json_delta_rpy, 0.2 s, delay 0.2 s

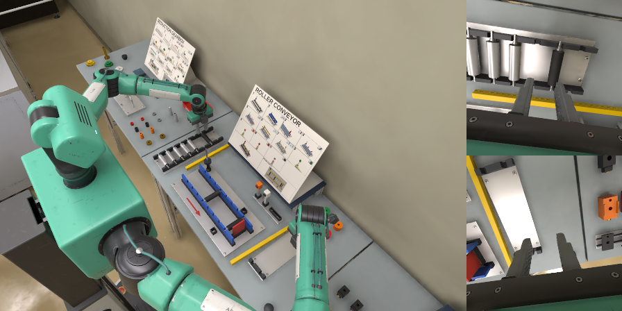R 518 -378 178, -1 -1 -100, -8 -100 1, 36. L 599 356 99, -1 -1 -100, 100 -5 -1, 31. Base. Camera 79 -618 1217, 37 52 -77, 80 -60 -1

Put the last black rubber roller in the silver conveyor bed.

{"right": {"position": {"x": -0.5, "y": 0.0, "z": 0.3}}, "left": {"position": {"x": 1.8, "y": 0.7, "z": -1.3}, "rotation": {"roll": 0.0, "pitch": 0.1, "yaw": 0.3}}}
